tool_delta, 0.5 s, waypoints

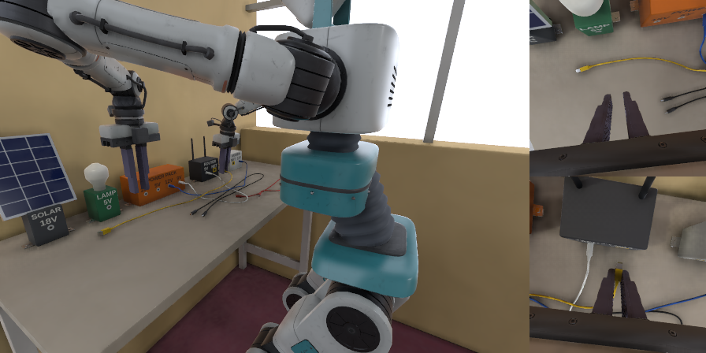R -180 307 1044, -14 99 8, 49 0 87, 11. L -334 231 615, 0 100 0, 49 0 87, 21. Base. Camera 352, 1 30 95, 100 -2 0

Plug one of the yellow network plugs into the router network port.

R528500505501501500489 L500500500 B500500500
